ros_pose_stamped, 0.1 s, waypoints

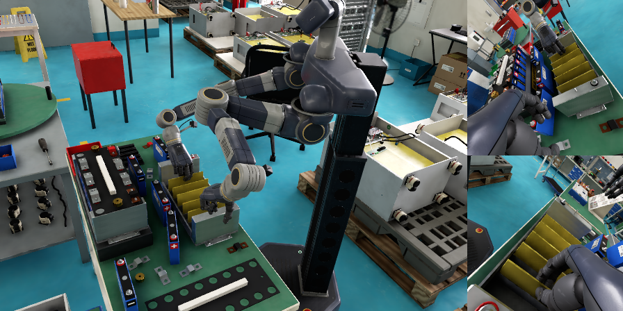R 489 58 79, -4 1 -100, -58 82 3, 0, tips 15 39 124, 24 54 126, 6 53 124, -10 42 57, -22 41 52. L 334 409 218, 0 0 -100, -71 71 0, 40, tips 15 -19 124, 24 -74 126, 6 -74 125, -10 -40 66, -21 -39 59. Base. Camera 290 1222 962, 1 -83 -55, -100 -5 6
right_pose: {position: {x: 0.4889, y: 0.0576, z: 0.0787}, orientation: {x: 0.302, y: -0.953, z: -0.010, w: 0.020}}
right_gripper: {position: 0.0000}
right_thumb: {thumb_x: 0.0150, thumb_y: 0.0388, thumb_z: 0.1240}
right_index: {index_x: 0.0239, index_y: 0.0539, index_z: 0.1256}
right_middle: {middle_x: 0.0061, middle_y: 0.0529, middle_z: 0.1242}
right_ring: {ring_x: -0.0097, ring_y: 0.0422, ring_z: 0.0574}
right_little: {little_x: -0.0217, little_y: 0.0413, little_z: 0.0522}
left_pose: {position: {x: 0.3336, y: 0.4087, z: 0.2175}, orientation: {x: 0.384, y: -0.923, z: -0.001, w: 0.000}}
left_gripper: {position: 0.0401}
left_thumb: {thumb_x: 0.0151, thumb_y: -0.0191, thumb_z: 0.1240}
left_index: {index_x: 0.0235, index_y: -0.0741, index_z: 0.1256}
left_middle: {middle_x: 0.0062, middle_y: -0.0744, middle_z: 0.1253}
left_ring: {ring_x: -0.0098, ring_y: -0.0403, ring_z: 0.0664}
left_little: {little_x: -0.0209, little_y: -0.0392, little_z: 0.0592}
base: {forward: 0.0000, left: 0.0000, turn_left: 0.000}

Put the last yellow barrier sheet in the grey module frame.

right_pose: {position: {x: 0.4900, y: 0.0580, z: 0.0766}, orientation: {x: 0.302, y: -0.953, z: -0.010, w: 0.021}}
right_thumb: {thumb_x: 0.0144, thumb_y: 0.0443, thumb_z: 0.1221}
right_index: {index_x: 0.0233, index_y: 0.0521, index_z: 0.1245}
right_middle: {middle_x: 0.0059, middle_y: 0.0498, middle_z: 0.1227}
right_ring: {ring_x: -0.0098, ring_y: 0.0408, ring_z: 0.0580}
right_little: {little_x: -0.0212, little_y: 0.0404, little_z: 0.0528}
left_pose: {position: {x: 0.3334, y: 0.4088, z: 0.2181}, orientation: {x: 0.388, y: -0.922, z: 0.002, w: 0.000}}
left_gripper: {position: 0.0402}
left_thumb: {thumb_x: 0.0152, thumb_y: -0.0190, thumb_z: 0.1240}
left_index: {index_x: 0.0233, index_y: -0.0741, index_z: 0.1248}
left_middle: {middle_x: 0.0061, middle_y: -0.0745, middle_z: 0.1259}
left_ring: {ring_x: -0.0101, ring_y: -0.0402, ring_z: 0.0659}
left_little: {little_x: -0.0211, little_y: -0.0392, little_z: 0.0595}
base: {forward: -0.0006, left: 0.0008, turn_left: 0.000}
